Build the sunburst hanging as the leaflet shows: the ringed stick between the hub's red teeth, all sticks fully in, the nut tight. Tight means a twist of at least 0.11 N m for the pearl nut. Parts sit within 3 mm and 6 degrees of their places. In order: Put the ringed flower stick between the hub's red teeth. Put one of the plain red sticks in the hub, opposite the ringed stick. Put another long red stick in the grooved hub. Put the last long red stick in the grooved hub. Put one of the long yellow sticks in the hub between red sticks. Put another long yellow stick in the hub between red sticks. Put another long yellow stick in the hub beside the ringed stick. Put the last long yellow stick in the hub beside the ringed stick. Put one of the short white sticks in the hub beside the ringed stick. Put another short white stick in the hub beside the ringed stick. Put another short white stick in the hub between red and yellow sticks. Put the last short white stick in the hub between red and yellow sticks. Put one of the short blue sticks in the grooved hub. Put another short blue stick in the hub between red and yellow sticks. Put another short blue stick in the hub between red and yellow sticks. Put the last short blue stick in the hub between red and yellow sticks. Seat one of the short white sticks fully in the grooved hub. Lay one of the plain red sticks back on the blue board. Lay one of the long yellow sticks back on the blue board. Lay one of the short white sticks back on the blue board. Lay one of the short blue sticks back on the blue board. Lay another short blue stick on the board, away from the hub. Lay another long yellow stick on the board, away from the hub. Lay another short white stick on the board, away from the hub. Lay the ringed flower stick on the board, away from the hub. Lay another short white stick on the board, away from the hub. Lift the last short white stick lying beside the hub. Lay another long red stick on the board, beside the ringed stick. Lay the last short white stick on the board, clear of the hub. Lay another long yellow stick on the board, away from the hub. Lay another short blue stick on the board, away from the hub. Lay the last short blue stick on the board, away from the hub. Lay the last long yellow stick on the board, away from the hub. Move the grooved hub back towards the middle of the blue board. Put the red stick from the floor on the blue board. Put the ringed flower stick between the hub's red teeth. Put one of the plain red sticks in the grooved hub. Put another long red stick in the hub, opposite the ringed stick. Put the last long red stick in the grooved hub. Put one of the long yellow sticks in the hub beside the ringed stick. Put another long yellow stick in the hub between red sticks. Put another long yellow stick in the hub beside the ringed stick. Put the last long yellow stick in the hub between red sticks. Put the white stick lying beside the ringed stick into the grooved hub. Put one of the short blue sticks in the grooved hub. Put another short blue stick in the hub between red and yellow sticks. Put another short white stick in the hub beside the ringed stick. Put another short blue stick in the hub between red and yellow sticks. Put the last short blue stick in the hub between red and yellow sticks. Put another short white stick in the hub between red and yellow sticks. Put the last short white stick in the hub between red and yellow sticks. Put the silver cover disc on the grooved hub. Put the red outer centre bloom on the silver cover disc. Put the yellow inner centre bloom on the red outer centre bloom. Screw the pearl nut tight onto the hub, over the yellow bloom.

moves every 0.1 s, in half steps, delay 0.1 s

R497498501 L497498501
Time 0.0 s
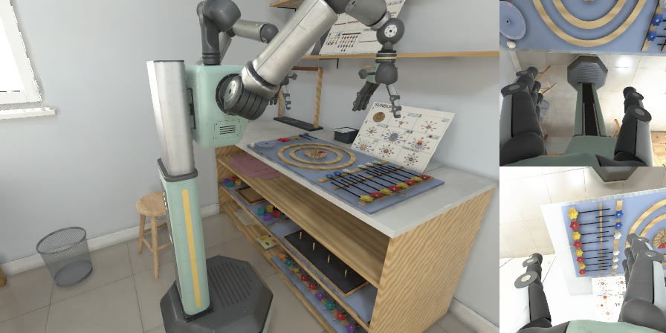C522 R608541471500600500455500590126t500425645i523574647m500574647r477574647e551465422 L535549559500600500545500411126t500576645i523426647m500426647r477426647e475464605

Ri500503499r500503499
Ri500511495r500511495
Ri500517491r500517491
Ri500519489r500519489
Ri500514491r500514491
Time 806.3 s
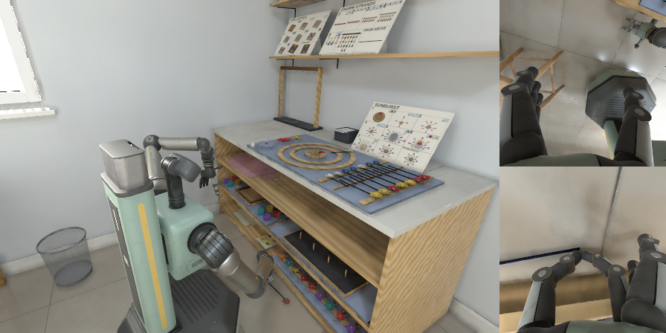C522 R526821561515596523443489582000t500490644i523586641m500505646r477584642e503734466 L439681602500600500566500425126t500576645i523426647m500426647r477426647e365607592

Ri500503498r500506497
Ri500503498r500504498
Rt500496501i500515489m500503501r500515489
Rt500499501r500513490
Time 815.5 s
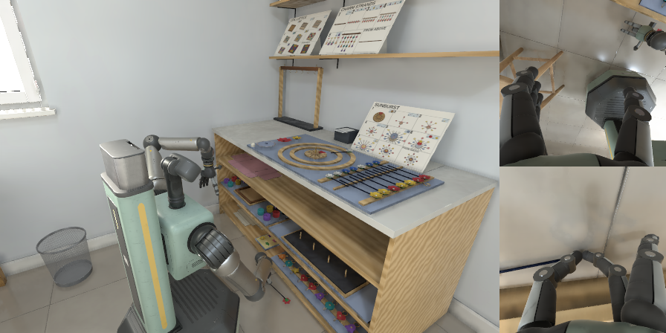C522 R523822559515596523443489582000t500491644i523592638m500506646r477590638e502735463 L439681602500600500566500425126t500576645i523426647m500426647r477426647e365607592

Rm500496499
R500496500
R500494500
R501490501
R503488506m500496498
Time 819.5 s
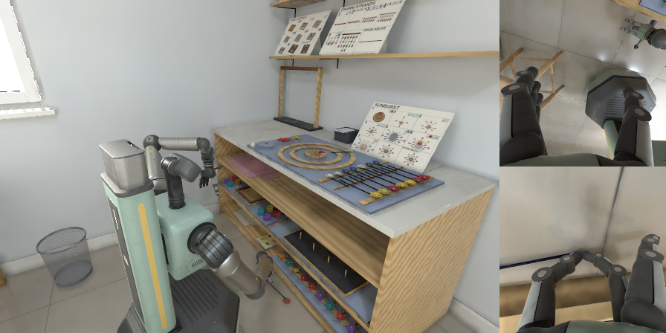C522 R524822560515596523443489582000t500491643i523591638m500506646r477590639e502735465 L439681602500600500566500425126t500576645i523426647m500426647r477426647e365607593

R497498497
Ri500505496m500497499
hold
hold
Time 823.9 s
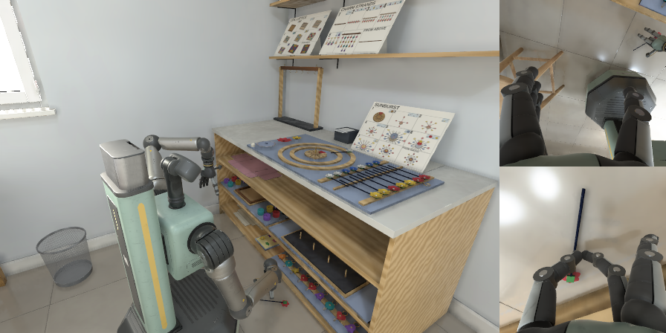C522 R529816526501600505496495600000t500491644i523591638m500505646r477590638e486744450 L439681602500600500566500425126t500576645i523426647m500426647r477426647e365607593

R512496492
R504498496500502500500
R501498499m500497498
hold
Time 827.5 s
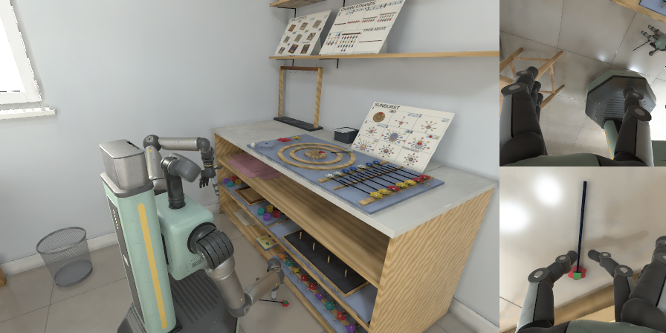C522 R530815525500600504500496600015t500483645i523602629m500516647r477601631e486744451 L439681602500600500566500425126t500576645i523426647m500426647r477426647e365607593

R490504498500512500500
R486510497500518500500
R486514497500520500500
R489516497500516500500
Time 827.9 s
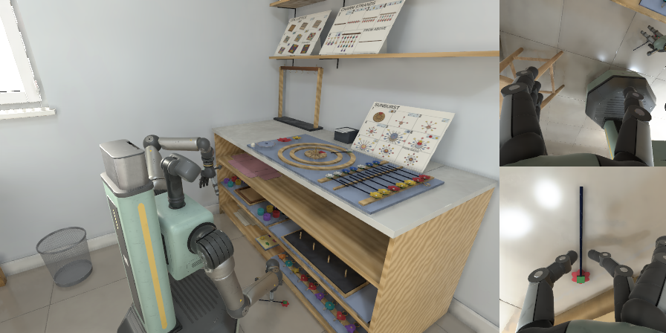C522 R527818525500600504513496599015t500483645i523602629m500516647r477601631e484744450 L439681602500600500566500425126t500576645i523426647m500426647r477426647e365607593

R493516498501510499500
R496512498
R497508500500502500500
hold
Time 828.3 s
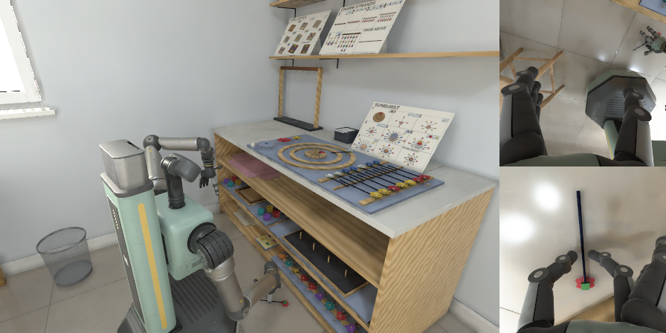C522 R526821525501600504516496599015t500483645i523602629m500516647r477601631e485744448 L439681602500600500566500425126t500576645i523426647m500426647r477426647e365607593

hold
hold
hold
hold
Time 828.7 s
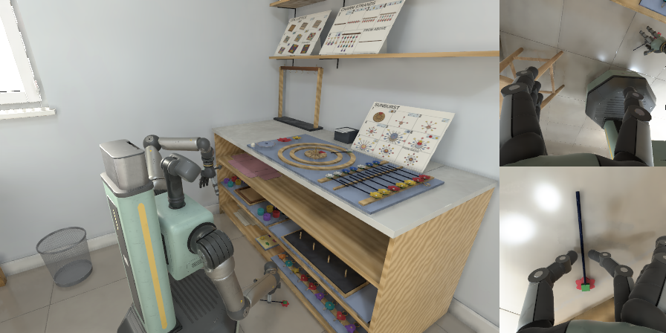C522 R526820525501600504516496599015t500483645i523602629m500516647r477601631e485744448 L439681602500600500566500425126t500576645i523426647m500426647r477426647e365607593

hold
hold
hold
hold
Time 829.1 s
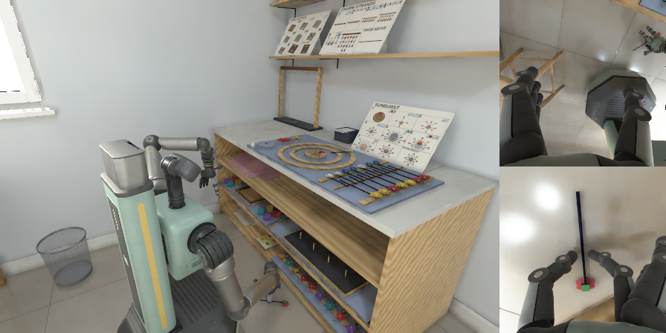C522 R526820525501600504516496599015t500483645i523602629m500516647r477601631e485744448 L439681602500600500566500425126t500576645i523426647m500426647r477426647e365607593

hold
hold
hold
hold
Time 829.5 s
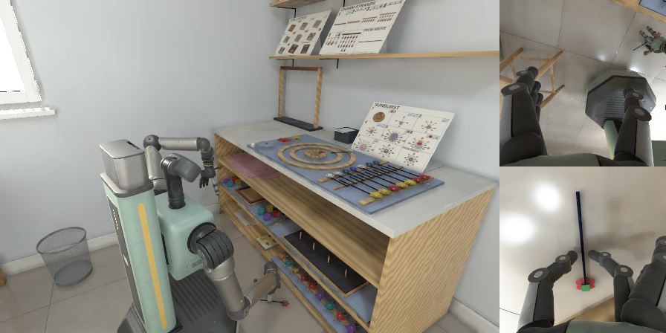C522 R526820525501600504516496599015t500483645i523602629m500516647r477601631e485744448 L439681602500600500566500425126t500576645i523426647m500426647r477426647e365607593

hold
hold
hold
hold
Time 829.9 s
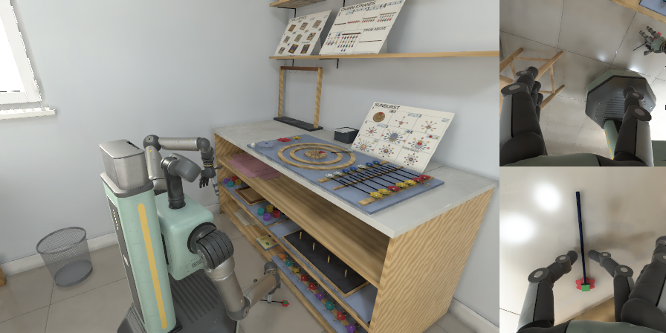C522 R526820525501600504516496599015t500483645i523602629m500516647r477601631e485744448 L439681602500600500566500425126t500576645i523426647m500426647r477426647e365607593

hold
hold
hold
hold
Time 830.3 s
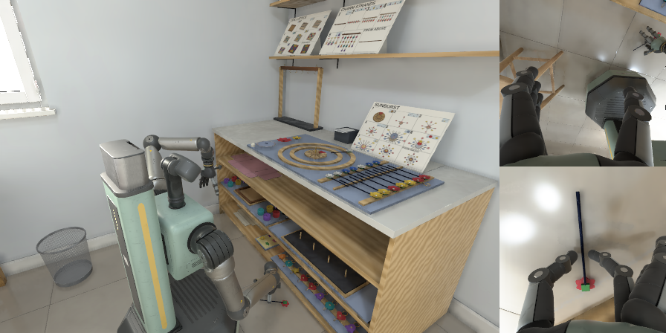C522 R526820525501600504516496599015t500483645i523602629m500516647r477601631e485744448 L439681602500600500566500425126t500576645i523426647m500426647r477426647e365607593

R504500499
R507502499
R506502500
R503502500
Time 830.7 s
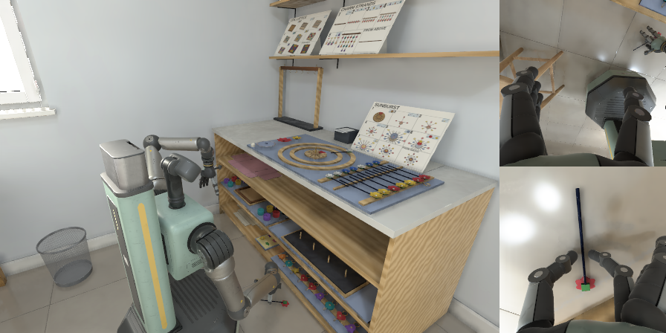C522 R527821525501600504516496599015t500483645i523602629m500516647r477601631e485744448 L439681602500600500566500425126t500576645i523426647m500426647r477426647e365607593

hold
R500502500
R500502500
hold
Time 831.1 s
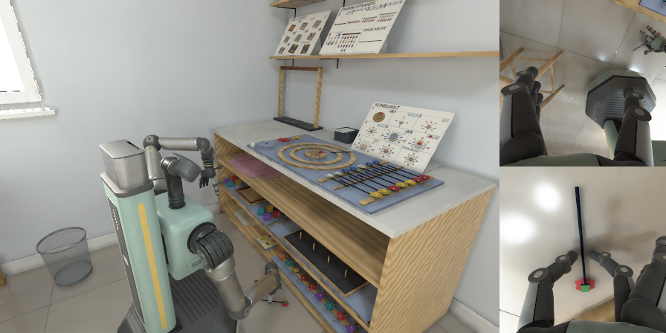C522 R527822525501600504516496599015t500483645i523602629m500516647r477601631e486744448 L439681602500600500566500425126t500576645i523426647m500426647r477426647e365607593

R500502500
hold
R500502500
hold
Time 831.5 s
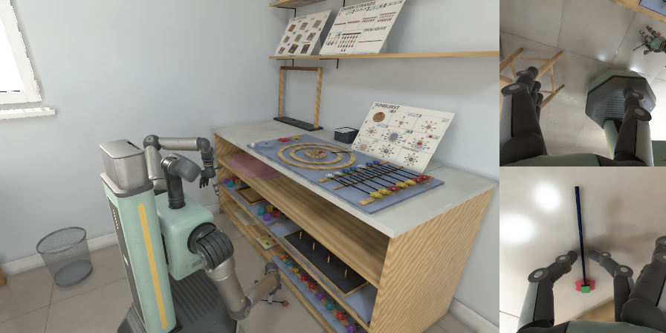C522 R527822525501600504516496599015t500483645i523602629m500516647r477601631e486744448 L439681602500600500566500425126t500576645i523426647m500426647r477426647e365607593

hold
hold
hold
R500498500
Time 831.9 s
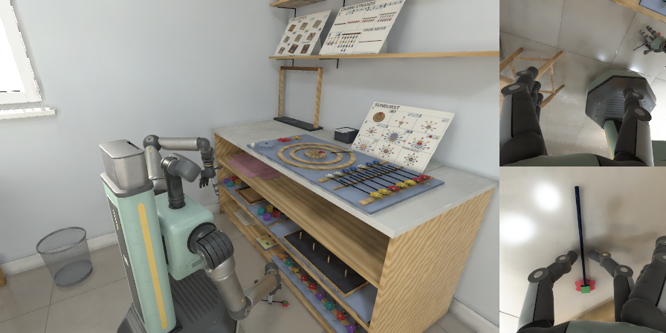C522 R527822525501600504516496599015t500483645i523602629m500516647r477601631e486744448 L439681602500600500566500425126t500576645i523426647m500426647r477426647e365607593

Rt500500499
hold
hold
hold
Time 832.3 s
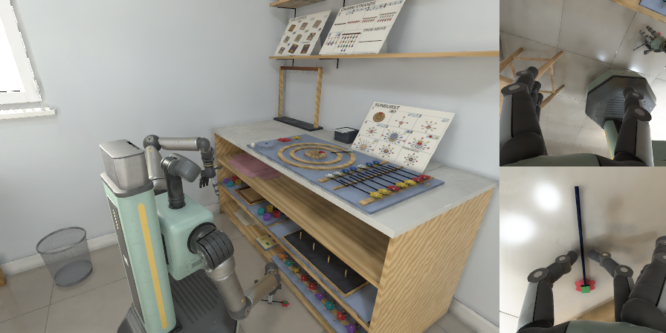C522 R527822525501600504516496599015t500483644i523602629m500516647r477601631e486744448 L439681602500600500566500425126t500576645i523426647m500426647r477426647e365607593

hold
Rt500500501
hold
hold
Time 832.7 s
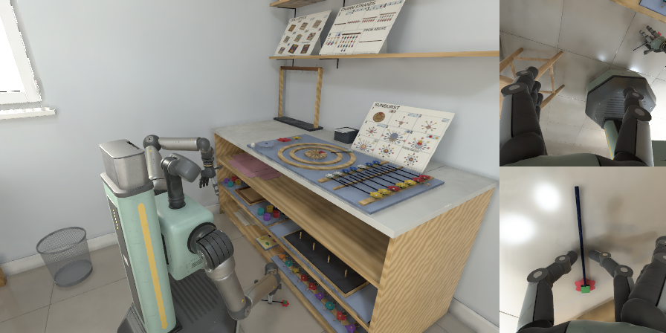C522 R527822525501600504516496599015t500483645i523602629m500516647r477601631e486744448 L439681602500600500566500425126t500576645i523426647m500426647r477426647e365607593

hold
hold
hold
hold
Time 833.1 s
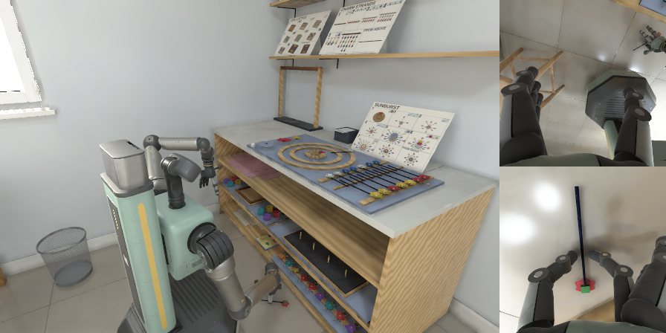C522 R527822525501600504516496599015t500483645i523602629m500516647r477601631e486744448 L439681602500600500566500425126t500576645i523426647m500426647r477426647e365607593

hold
hold
hold
hold
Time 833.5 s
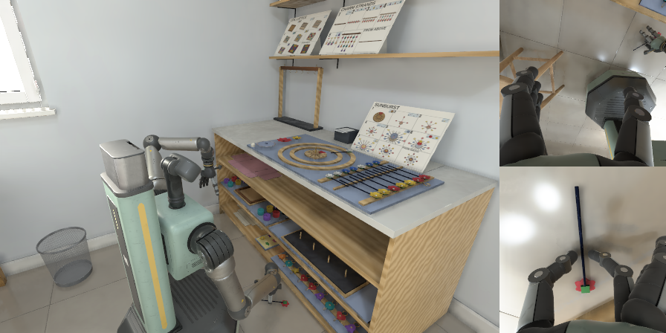C522 R527822525501600504516496599015t500483645i523602629m500516647r477601631e486744448 L439681602500600500566500425126t500576645i523426647m500426647r477426647e365607593

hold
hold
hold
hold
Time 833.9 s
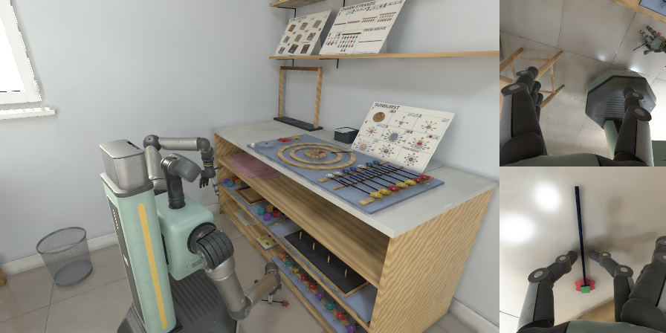C522 R527822525501600504516496599015t500483645i523602629m500516647r477601631e486744448 L439681602500600500566500425126t500576645i523426647m500426647r477426647e365607593

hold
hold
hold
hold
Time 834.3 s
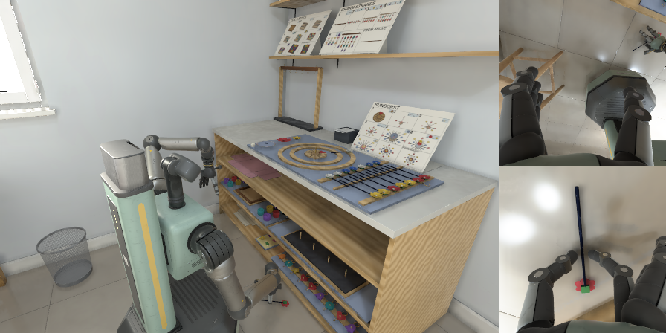C522 R527822525501600504516496599015t500483645i523602629m500516647r477601631e486744448 L439681602500600500566500425126t500576645i523426647m500426647r477426647e365607593

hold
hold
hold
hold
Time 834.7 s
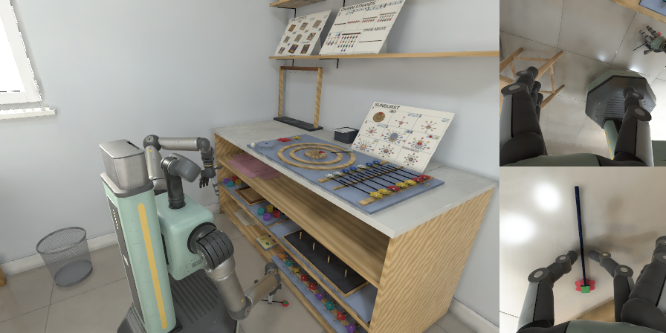C522 R527822525501600504516496599015t500483645i523602629m500516647r477601631e486744448 L439681602500600500566500425126t500576645i523426647m500426647r477426647e365607593

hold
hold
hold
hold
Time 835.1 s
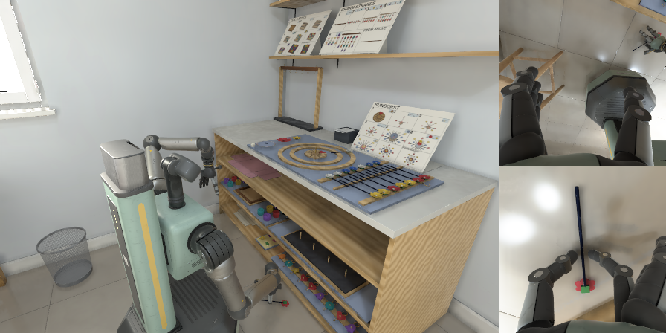C522 R527822525501600504516496599015t500483645i523602629m500516647r477601631e486744448 L439681602500600500566500425126t500576645i523426647m500426647r477426647e365607593

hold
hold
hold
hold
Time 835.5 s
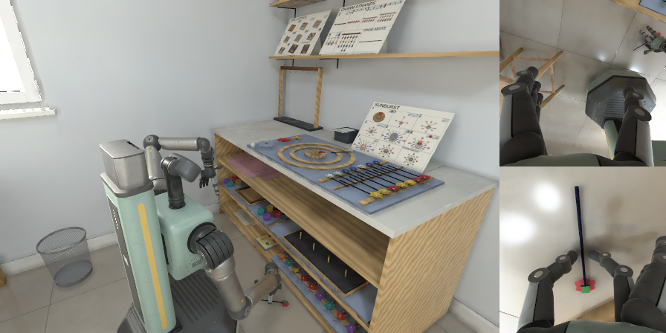C522 R527822525501600504516496599015t500483645i523602629m500516647r477601631e486744448 L439681602500600500566500425126t500576645i523426647m500426647r477426647e365607593

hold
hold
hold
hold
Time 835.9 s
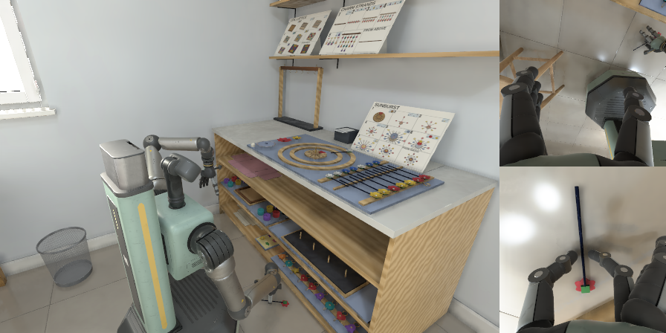C522 R527822525501600504516496599015t500483645i523602629m500516647r477601631e486744448 L439681602500600500566500425126t500576645i523426647m500426647r477426647e365607593

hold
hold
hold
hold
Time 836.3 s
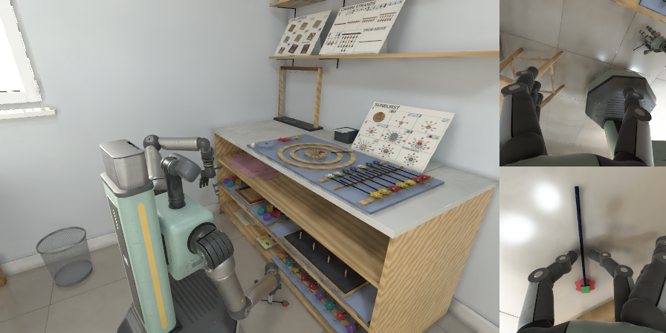C522 R527822525501600504516496599015t500483645i523602629m500516647r477601631e486744448 L439681602500600500566500425126t500576645i523426647m500426647r477426647e365607593

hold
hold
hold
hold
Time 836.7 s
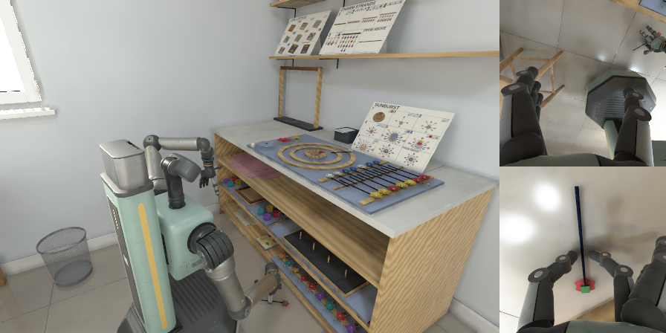C522 R527822525501600504516496599015t500483645i523602629m500516647r477601631e486744448 L439681602500600500566500425126t500576645i523426647m500426647r477426647e365607593

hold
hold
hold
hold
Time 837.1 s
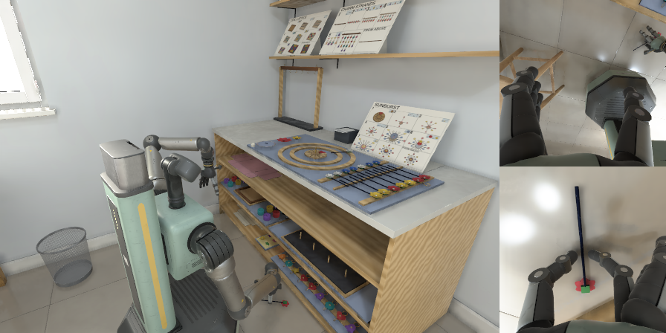C522 R527822525501600504516496599015t500483645i523602629m500516647r477601631e486744448 L439681602500600500566500425126t500576645i523426647m500426647r477426647e365607593

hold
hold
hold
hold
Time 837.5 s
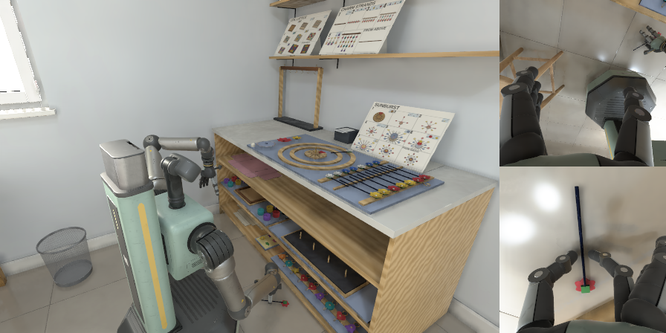C522 R527822525501600504516496599015t500483645i523602629m500516647r477601631e486744448 L439681602500600500566500425126t500576645i523426647m500426647r477426647e365607593

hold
R500500497t500504500m500495500r500502498
Rt500506500m500494500
R500502500m500494500
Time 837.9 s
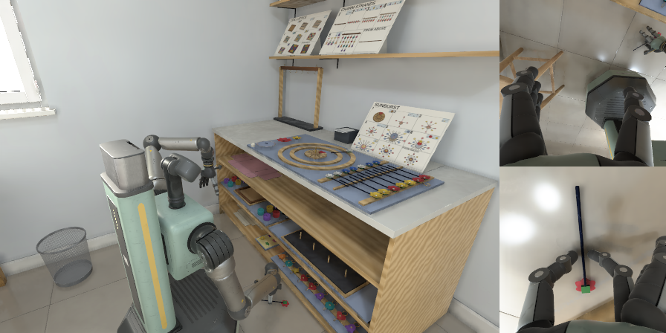C522 R527822524501600504516496599010t500485645i523602629m500513647r477600631e486744448 L439681602500600500566500425126t500576645i523426647m500426647r477426647e365607593

Rt500506499m500493499
Rt500506499m500493499
Rt500506499
Rt500502500m500499500
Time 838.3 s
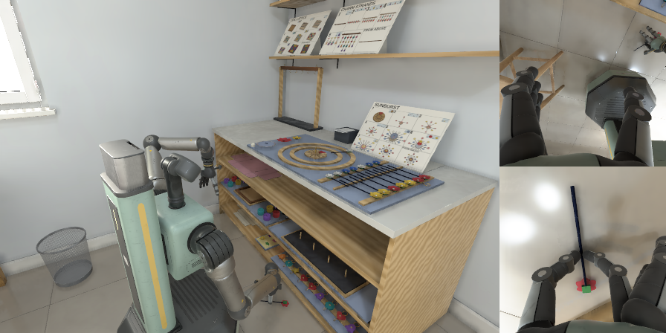C522 R528822524501600504516496599001t500488645i523602629m500507647r477600632e486744448 L439681602500600500566500425126t500576645i523426647m500426647r477426647e366607593

Rt500504498i500499501m500495497r500502498
Rt500507497i500495504m500490495r500498501
Ri500494505r500495504
Rt500506498i500494505m500493497r500494504
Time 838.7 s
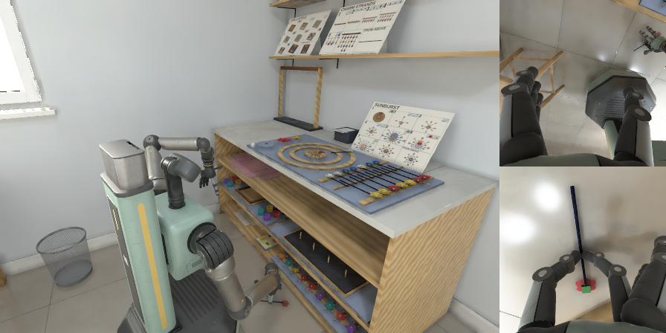C522 R528822524501600504516496599000t500489645i523599632m500506646r477596635e486744448 L439681602500600500566500425126t500576645i523426647m500426647r477426647e366607593

R500500500i500494505
Ri500493505
R500498500i500493505
Ri500493504
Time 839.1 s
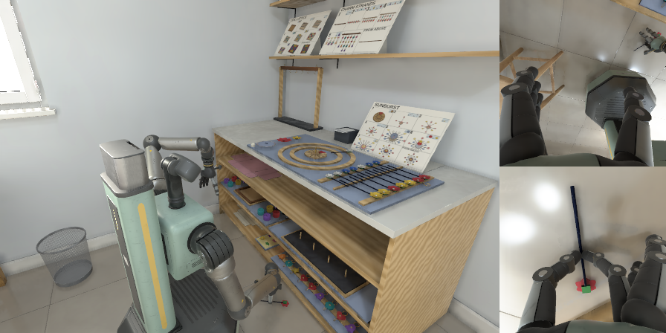C522 R528822524501600504516496599000t500489645i523592638m500506646r477588640e486744448 L439681602500600500566500425126t500576645i523426647m500426647r477426647e365607593

Ri500494504
hold
hold
R500498500
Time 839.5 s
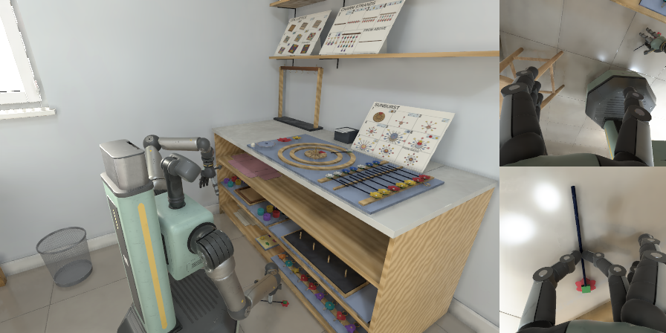C522 R528822525501600504516496599000t500489645i523586641m500506646r477588641e486744448 L439681602500600500566500425126t500576645i523426647m500426647r477426647e365607593

R500496500
R500490500
R499486499
R499484499t500504498i500499500m500495498
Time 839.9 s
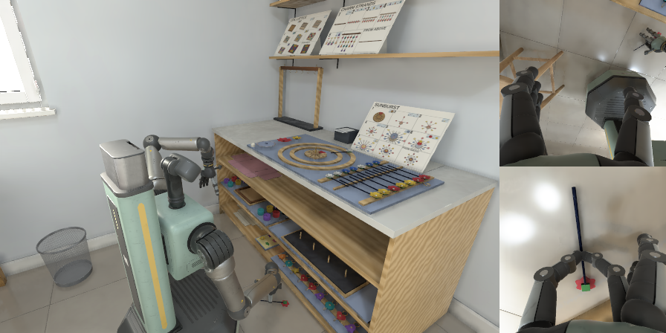C522 R527820524501600504516496599000t500491644i523586642m500503645r477588641e485744448 L439681602500600500566500425126t500576645i523426647m500426647r477426647e365607593

R500482500t500505498m500493498r500504497
R500484500i500497501m500493497r500503498
R500488500i500495502r500502499
Ri500495503m500491496r500501499
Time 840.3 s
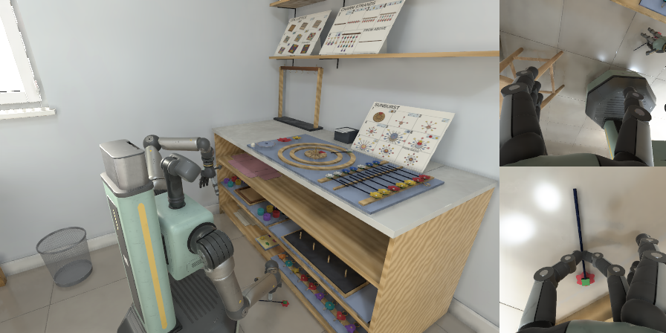C522 R527817524501600504516496599000t500491645i523583642m500504646r477588641e483744449 L439681602500600500566500425126t500576645i523426647m500426647r477426647e365607593

Ri500496502
Ri500497502
Rt500503499i500501500m500496499r500499501
Rt500502499i500506497m500497499r500499500
